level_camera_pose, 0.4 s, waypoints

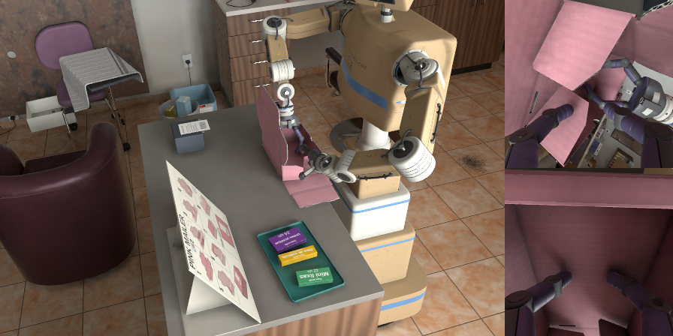R 83 1025 1435, 6 97 -23, 96 0 27, 41, tips 0 -29 146, 0 29 146. L 139 977 1328, -28 43 86, -52 -82 24, 36, tips 0 26 146, 0 -26 147. Base. Camera 1924, -3 61 79, 100 5 0
R521756609506597477596500527041t500500500i500500500 L535744582472543586448418524036t500500500i500500500 B500500500

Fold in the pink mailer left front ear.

R521759609506597477596500527052t500494501i500504502 L537745588477544587453417529035t500499500i500501500 B500501500
